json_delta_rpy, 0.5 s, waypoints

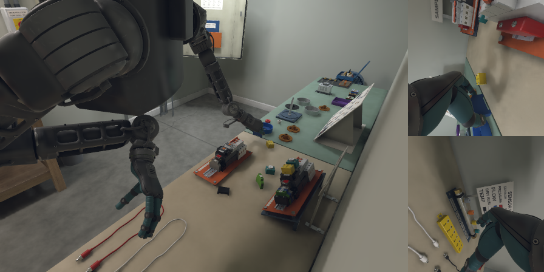R 34 -193 213, -34 -61 -72, 89 -45 -4, 96, tips 15 -12 123, 21 106 124, 4 106 125, -13 107 122. L 319 612 53, 32 64 -70, -90 44 0, 29, tips 15 -16 124, 14 -77 125, 7 -43 67, -10 -40 59. Base. Camera 284 -536 687, -19 84 -51, 97 24 2

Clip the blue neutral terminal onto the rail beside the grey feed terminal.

{"right": {"position": {"x": 0.2, "y": 0.0, "z": 0.1}, "thumb": {"thumb_x": -0.1, "thumb_y": 0.1, "thumb_z": 0.0}, "index": {"index_x": 0.0, "index_y": -0.1, "index_z": 0.0}, "ring": {"ring_x": 0.0, "ring_y": -0.1, "ring_z": 0.0}}, "left": {"position": {"x": -7.0, "y": -69.8, "z": 74.4}, "rotation": {"roll": 0.0, "pitch": 0.0, "yaw": 0.5}, "grip": 0.15, "thumb": {"thumb_x": 2.0, "thumb_y": -26.8, "thumb_z": -6.0}, "index": {"index_x": 3.5, "index_y": 26.7, "index_z": -6.8}, "middle": {"middle_x": 0.0, "middle_y": -1.0, "middle_z": -4.4}, "ring": {"ring_x": 0.0, "ring_y": -2.0, "ring_z": -3.1}}, "base": {"forward": 0.1, "left": 0.0, "turn_left": 0.0}}
